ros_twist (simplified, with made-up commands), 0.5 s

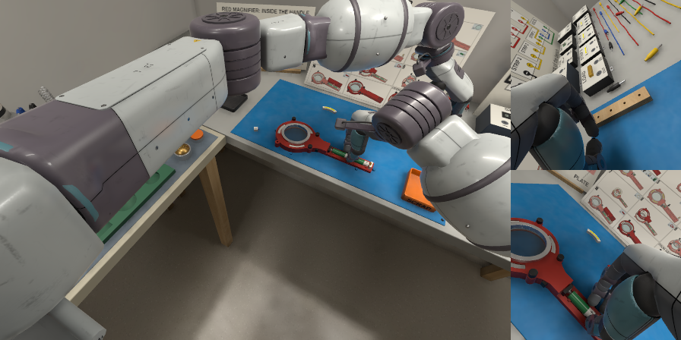R 689 -4 26, -1 -1 -100, 97 25 -1, 12, tips 21 44 152, 30 77 155, 6 75 154. L 882 -158 63, 13 2 -99, -11 99 1, 0, tips 24 -43 133, 28 -69 136, 9 -55 82. Base. Camera 204 33 502, 53 27 -80, 46 -89 0

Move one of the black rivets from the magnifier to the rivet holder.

right_twist: {linear: {x: 0.000, y: 0.000, z: 0.000}, angular: {x: 0.00, y: 0.00, z: 0.00}}
right_gripper: {position: 0.009}
right_thumb: {thumb_x: 0.000, thumb_y: 0.000, thumb_z: 0.000}
right_index: {index_x: 0.000, index_y: 0.000, index_z: 0.000}
right_middle: {middle_x: 0.000, middle_y: 0.000, middle_z: 0.000}
left_twist: {linear: {x: 0.016, y: -0.138, z: -0.025}, angular: {x: 0.00, y: -0.06, z: 0.00}}
left_gripper: {position: 0.000}
left_thumb: {thumb_x: 0.000, thumb_y: 0.000, thumb_z: 0.000}
left_index: {index_x: 0.000, index_y: 0.000, index_z: 0.000}
left_middle: {middle_x: 0.000, middle_y: 0.000, middle_z: 0.000}
cmd_vel: {linear: {x: 0.000, y: 0.000}, angular: {z: 0.000}}
